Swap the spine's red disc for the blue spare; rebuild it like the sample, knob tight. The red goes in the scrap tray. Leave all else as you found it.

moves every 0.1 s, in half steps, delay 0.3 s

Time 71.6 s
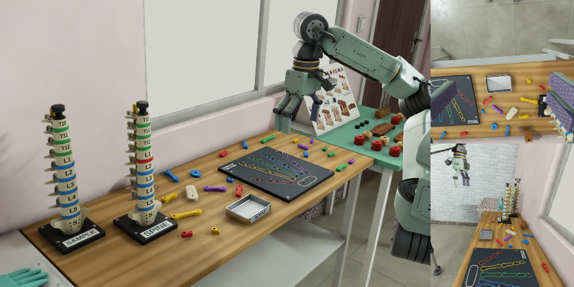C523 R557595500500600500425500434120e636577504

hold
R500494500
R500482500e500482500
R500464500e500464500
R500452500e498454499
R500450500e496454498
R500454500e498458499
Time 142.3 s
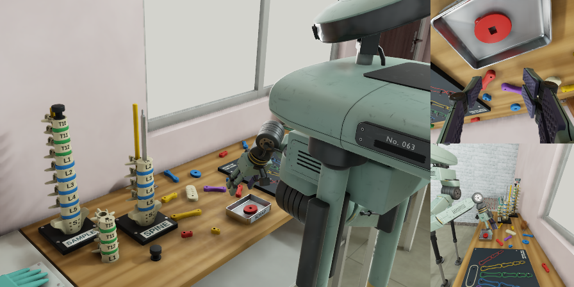C523 R527664545475587541410494458059e618651496

R472500535500538500500e460436558
R472502535500538500500e460430553
R474500536502538501500e456428549
R474500536502538501500e451440544
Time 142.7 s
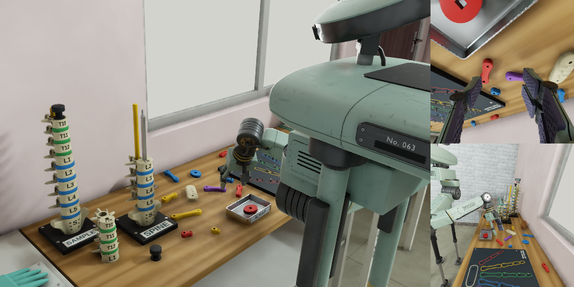C523 R521664554489587547401494488059e612639509

R472500535500538500500e441438543
R472500535500538500500e443434538
R474500536502538501500e442444532
R474500536500538500500
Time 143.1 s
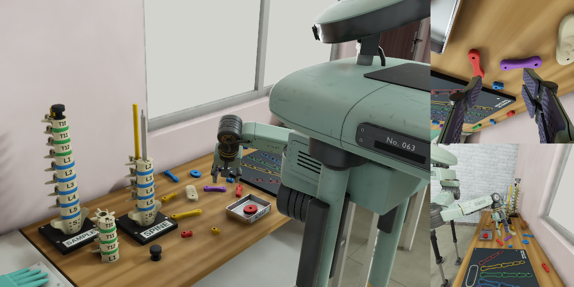C523 R515664561503587549402494516059e602625520

R472500535500538500500e437456525
R472500535499536502500e432444520
R475500534502536501500e437454516
R472502535500538500500e429466514
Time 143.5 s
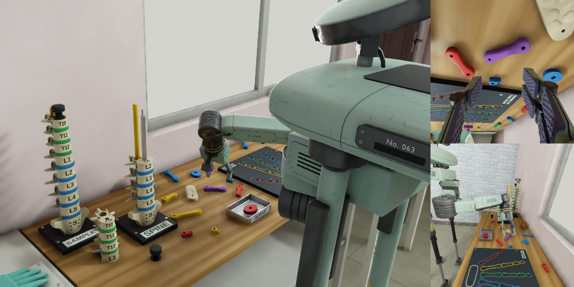C523 R510664569517587546410494544059e588615528

R471500537500536500500e430476512
R471502537502530501500
R471506537502524501500
R469512540500518500500
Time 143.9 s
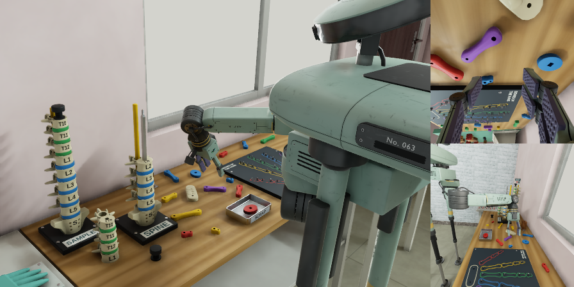C523 R504665577529587539426494567059e574605532

R466514543
R467514541502502501500
R471514537
R478512529
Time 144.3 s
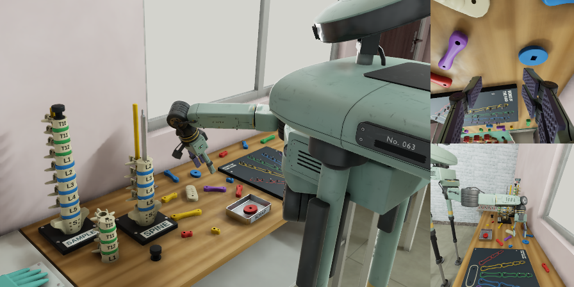C523 R497666585536587533440495580059e560605534

R485508519
R492504511
hold
R499500502
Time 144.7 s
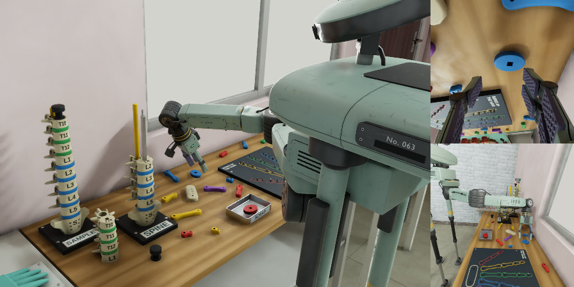C523 R491669593536587532441494581059e550608534

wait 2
R500504500500498500500
R499510502500496500500
R496516503500494500500
R496520503500494500500
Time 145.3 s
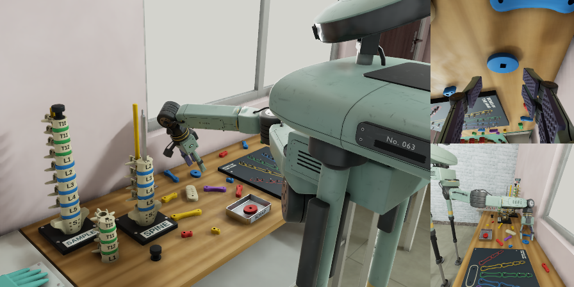C523 R490669594536587533441494580059e549608534

R497520501500496500500
R500518500
R500512500
R500508500
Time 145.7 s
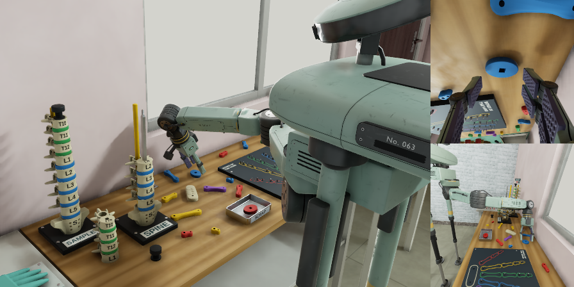C523 R490672595535587534438494578059e549609534

hold
hold
R500500500
hold
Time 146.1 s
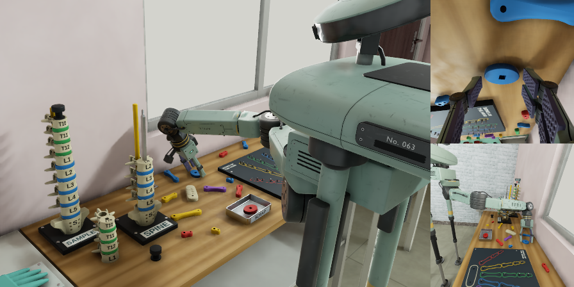C523 R490675595534587535438494578059e549611534

R500500500500500500477
hold
hold
hold
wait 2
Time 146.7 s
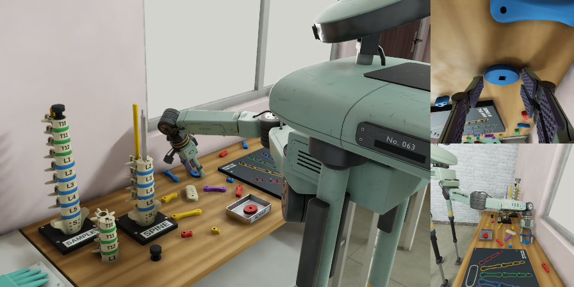C523 R490675595534587535438494578052e549611534

hold
hold
hold
hold
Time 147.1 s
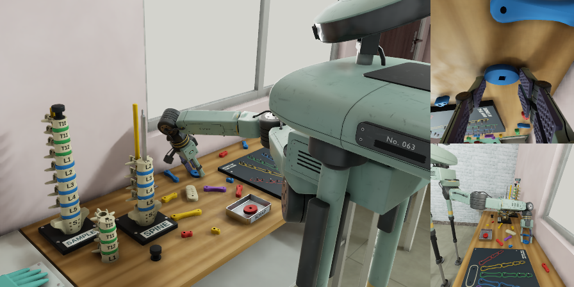C523 R490675595534587535438494578048e549611534

R500496500
R500488500
R501470498
R499454497500498500500
R496438491500492500500
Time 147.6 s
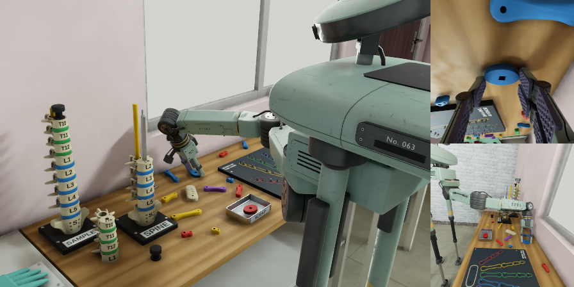C523 R490675595534587535438494578048e549611534

R492434482500484500500
R488436471500476500500
R486442463498470499500e531474496
R484446457498466499500e534476496
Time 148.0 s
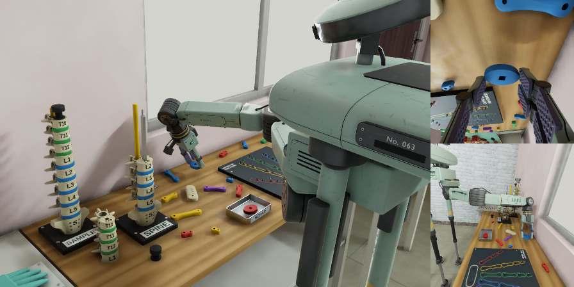C523 R489664593533587536434493575048e550606534

R483450455498464499500e531468494
R482450454500464500500e532468492
R482450454500464500500
R483450457498464499500
